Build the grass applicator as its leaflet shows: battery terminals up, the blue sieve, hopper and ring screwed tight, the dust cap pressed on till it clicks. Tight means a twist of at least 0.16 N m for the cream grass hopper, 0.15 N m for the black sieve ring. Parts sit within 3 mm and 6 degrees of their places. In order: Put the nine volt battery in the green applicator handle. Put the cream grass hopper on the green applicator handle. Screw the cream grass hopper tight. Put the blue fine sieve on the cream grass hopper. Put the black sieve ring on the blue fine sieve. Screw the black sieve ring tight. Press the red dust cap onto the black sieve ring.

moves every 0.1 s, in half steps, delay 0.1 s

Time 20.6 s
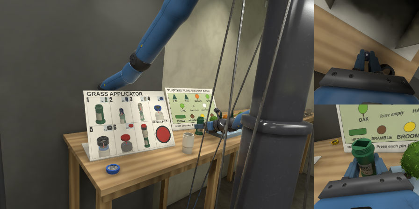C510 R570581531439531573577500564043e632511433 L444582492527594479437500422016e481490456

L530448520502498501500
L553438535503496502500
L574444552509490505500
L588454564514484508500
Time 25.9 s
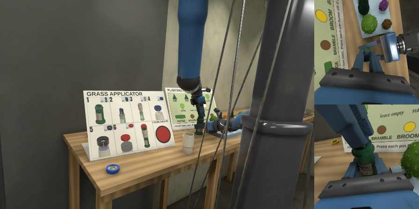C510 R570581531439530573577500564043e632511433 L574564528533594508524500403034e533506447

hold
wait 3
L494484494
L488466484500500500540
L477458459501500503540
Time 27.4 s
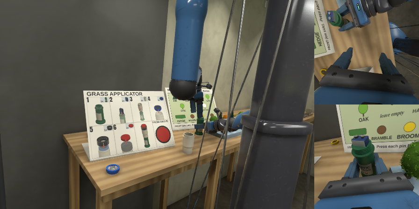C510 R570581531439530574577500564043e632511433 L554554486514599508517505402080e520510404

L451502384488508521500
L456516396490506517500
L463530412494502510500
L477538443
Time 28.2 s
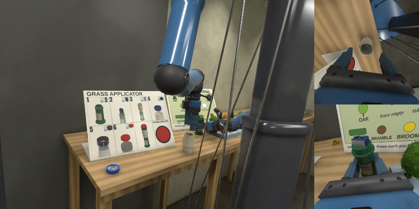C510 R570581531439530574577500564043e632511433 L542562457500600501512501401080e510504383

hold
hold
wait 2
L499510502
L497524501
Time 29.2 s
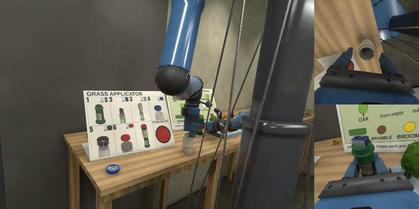C510 R570581531439530573577500564043e632511433 L542574457500600499511499401080e511504384

L500536500
L500522500
L500510500
L500504500
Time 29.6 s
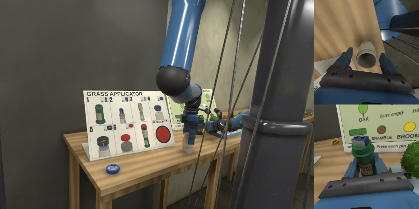C510 R570581531439530573577500564043e632511433 L542578457500600499511499401080e511505385

hold
L500500500500500500460
L500498500500500500460
L500498500500500500460
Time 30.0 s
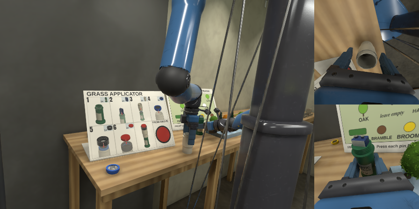C510 R570581531439530573577500564043e632511433 L542578457500600499511500401071e511505385

L500500500500500500460
L500500500500500500460
L500500500500500500490
L500500500500500500490
L500500500500500500490
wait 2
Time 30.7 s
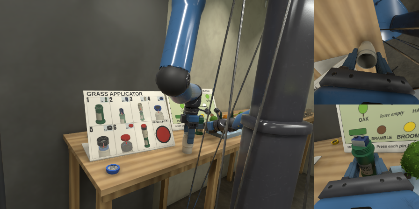C510 R570581531439530573577500564043e632511433 L542578457500600500511500401053e511505385

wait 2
L502484504
L505466512
L513448533501496498500
L524438555504490498500
L531440578506478497500
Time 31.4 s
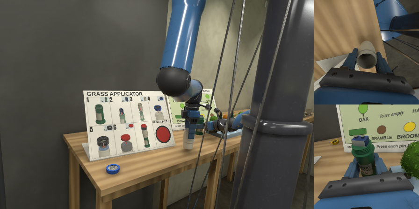C510 R570581531439530574577500564043e632511433 L544570462501600501513501401053e513507390

L537446595510466494500
L541452602511460493500
L541452602511458493500
L539450601507458492500
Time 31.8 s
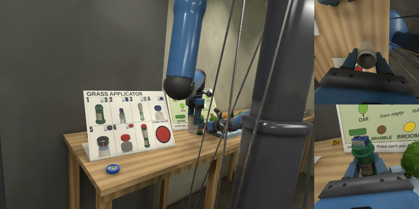C510 R570581531439530573577500564043e632511433 L552558483504600508538506408053e521511407

L538448598503456495500
L536448597500456496500
L536450597498458496500
L536462594496466495500
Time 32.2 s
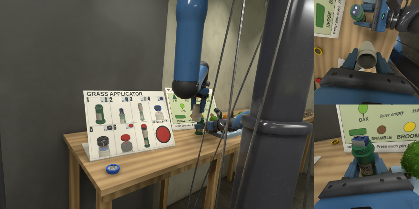C510 R570581531439530573577500564043e632511433 L561547504504599511567506426053e530510430

L534476586497474498500
L525488565498486499500
L517492542
L510496519501498498500
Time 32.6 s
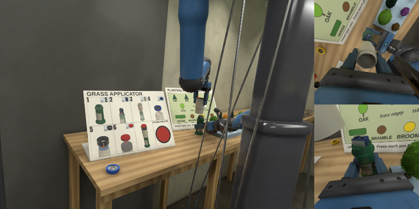C510 R570581531439531573577500564043e632511433 L567543521504600509578503438053e536506445

hold
hold
hold
hold
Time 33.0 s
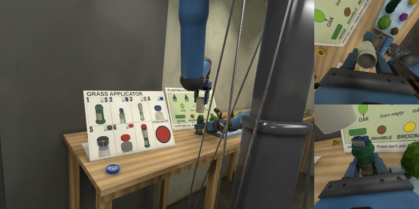C510 R570581531439530573577500564043e632511433 L568542522505599510579502438053e536506446

hold
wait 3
L505502507496500502500
L512506516491500504500
L519514523487500506500
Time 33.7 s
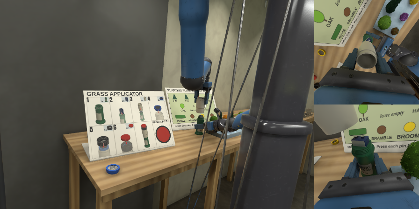C510 R570581531439530574577500564043e632511433 L570543525502600505579501438053e538504449

L520522525487500506500
L513528517493500505500
L504530505
L501524498
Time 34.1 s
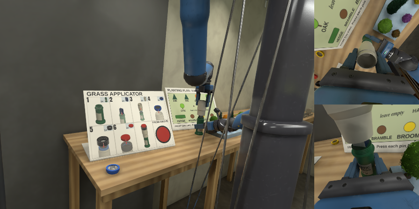C510 R570581531439530573577500564043e632511433 L572549528499600500578501438053e541501455

L498516499
L500512500
L500510500
L500510500500500500500
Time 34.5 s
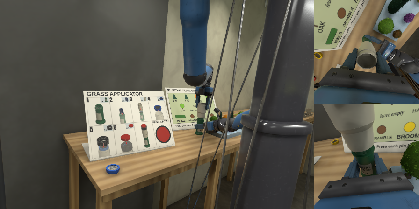C510 R570581531439530573577500564043e632511433 L572552527500600500578500438053e541501455

hold
hold
L498506499500524500500
L498506499500552500500
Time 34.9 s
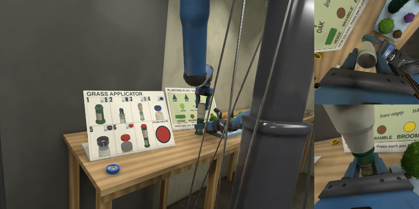C510 R570581531439531573577500564043e632511433 L572552528500600500574500432053e541501455

L499506502500578500500
L499506502500600500500
L499506502500612500500
L497506501500614500500
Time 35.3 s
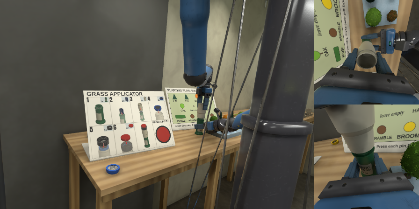C510 R570581531439531573577500564043e632511433 L572552528500600500502500400053e541501455

L499506502500612500500
L499506502500612500500
L499506502500614500500
L499506502501614498500
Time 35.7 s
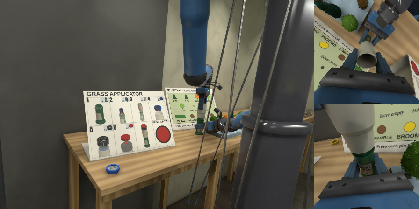C510 R570581531439531574577500564043e632511433 L572552528500600500433500425053e541501455

L499506502500612500500
L500506500500612500500
L500506500500614500500
L500506500500614500500
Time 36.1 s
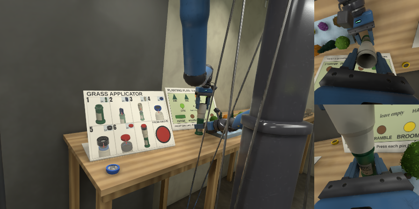C510 R570581531440530574577500564043e632511433 L572552528500600500400500501053e541501455

L500504500500612500500
L500504500500612500500
L500504500500614500500
L500504500500614500500
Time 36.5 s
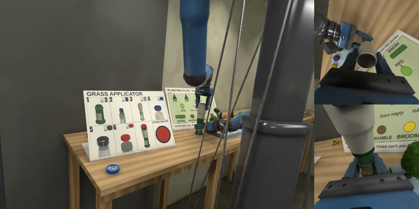C510 R570581531439530574577500564043e632511433 L572552528500600500435500576053e541501455

L500504500500612500500
L500504500500612500500
L500504500500614500500
L500504500500614500500
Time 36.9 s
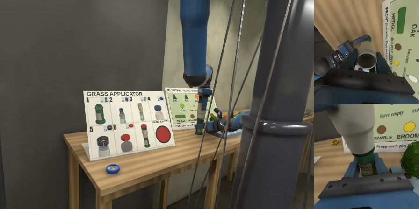C510 R570581531439530574577500564043e632511433 L572552528500600500514500599053e541501455

L500504500500612500500
L500504500500612500500
L500504500500614500500
L500504500500614500500
